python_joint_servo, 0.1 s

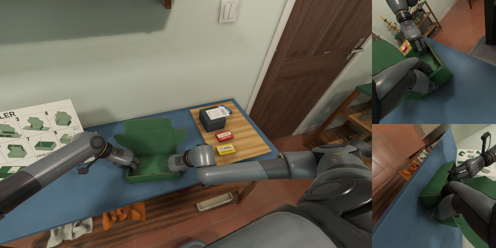R joints 19 61 -66 123 16 -39 -2, 448 -123 805, 40 -20 -89, 27 96 -10, 11, tips 16 40 124, 25 68 124, 6 68 123, -14 42 54. L joints 48 48 -64 94 95 -59 -66, 513 90 817, 7 3 -100, 29 95 5, 3, tips 16 -45 123, 25 -65 124, 6 -65 123, -14 -43 56. Torso joints 693. Base. Camera 119 -29 1448, 64 -25 -73, -37 -93 0
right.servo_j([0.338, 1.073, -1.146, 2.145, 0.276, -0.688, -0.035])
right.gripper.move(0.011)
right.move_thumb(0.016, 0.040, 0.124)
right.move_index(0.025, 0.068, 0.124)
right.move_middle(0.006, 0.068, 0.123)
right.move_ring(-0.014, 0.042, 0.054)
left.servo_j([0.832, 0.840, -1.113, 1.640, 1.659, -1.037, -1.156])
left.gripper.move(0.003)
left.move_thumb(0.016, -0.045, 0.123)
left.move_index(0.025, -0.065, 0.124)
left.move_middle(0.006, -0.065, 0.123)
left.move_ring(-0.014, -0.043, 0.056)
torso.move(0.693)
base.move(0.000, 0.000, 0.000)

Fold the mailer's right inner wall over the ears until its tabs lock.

right.servo_j([0.342, 1.056, -1.161, 2.108, 0.295, -0.677, -0.043])
right.gripper.move(0.000)
right.move_thumb(0.017, 0.050, 0.121)
right.move_middle(0.006, 0.068, 0.124)
right.move_ring(-0.014, 0.043, 0.058)
left.servo_j([0.834, 0.825, -1.119, 1.617, 1.666, -1.046, -1.162])
left.gripper.move(0.001)
left.move_thumb(0.022, -0.079, 0.103)
left.move_index(0.024, -0.050, 0.119)
left.move_middle(0.006, -0.052, 0.117)
torso.move(0.691)
